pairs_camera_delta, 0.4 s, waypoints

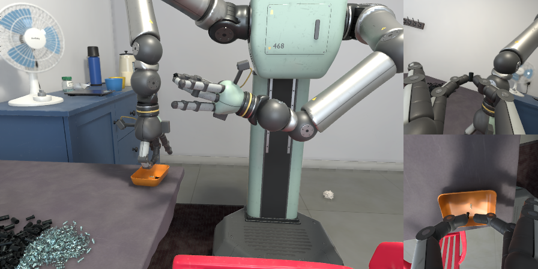R -141 88 807, 1 96 29, 20 -29 94, 8, tips 0 -14 129, 23 99 133, 0 12 130, -23 99 132. L -47 -122 645, -93 -32 -17, -1 -46 89, 6, tips 0 13 145, 23 -93 137, 0 -11 146, -23 -94 136. Camera 334, 0 -97 -26

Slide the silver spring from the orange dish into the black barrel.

R: position x=+0 y=+10 z=+2 rotation rx=+0.0 ry=+0.2 rz=+0.0 grip=+1 thumb thumb_x=+0 thumb_y=+0 thumb_z=+0 index index_x=+0 index_y=+4 index_z=-4 middle middle_x=+0 middle_y=+1 middle_z=+0 ring ring_x=+0 ring_y=+4 ring_z=-4 | L: position x=+0 y=+0 z=+0 grip=-6 thumb thumb_x=+0 thumb_y=-3 thumb_z=-1 index index_x=+0 index_y=-3 index_z=-2 middle middle_x=+0 middle_y=+4 middle_z=-1 ring ring_x=+0 ring_y=+0 ring_z=+0
